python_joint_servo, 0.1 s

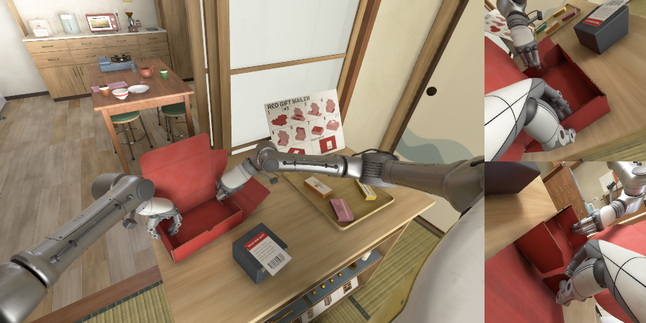R joints 44 36 -52 96 71 -46 -53, 673 -40 41, 41 17 -90, -12 98 13, 0, tips 19 44 122, 19 58 123, 7 48 68, -11 47 60. L joints 55 53 -62 98 89 -61 -37, 624 198 54, -1 16 -99, -8 98 16, 25, tips 15 -31 133, 25 -71 135, 7 -73 134, -11 -44 68. Torso joints 705. Base. Camera 130 242 667, 66 -44 -60, -54 -84 1
right.servo_j([0.769, 0.629, -0.901, 1.681, 1.247, -0.805, -0.927])
right.gripper.move(0.000)
right.move_thumb(0.019, 0.044, 0.122)
right.move_index(0.019, 0.058, 0.123)
right.move_middle(0.007, 0.048, 0.068)
right.move_ring(-0.011, 0.047, 0.060)
left.servo_j([0.952, 0.927, -1.081, 1.719, 1.557, -1.072, -0.642])
left.gripper.move(0.025)
left.move_thumb(0.015, -0.031, 0.133)
left.move_index(0.025, -0.071, 0.135)
left.move_middle(0.007, -0.073, 0.134)
left.move_ring(-0.011, -0.044, 0.068)
torso.move(0.705)
base.move(0.000, 0.000, 0.000)

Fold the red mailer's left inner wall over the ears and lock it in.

right.servo_j([0.770, 0.628, -0.902, 1.674, 1.254, -0.805, -0.936])
right.move_thumb(0.024, 0.063, 0.113)
right.move_index(0.023, 0.042, 0.114)
right.move_middle(0.007, 0.048, 0.069)
left.servo_j([0.951, 0.926, -1.088, 1.718, 1.540, -1.071, -0.629])
left.gripper.move(0.020)
left.move_thumb(0.015, -0.033, 0.133)
left.move_index(0.025, -0.069, 0.135)
left.move_middle(0.007, -0.071, 0.134)
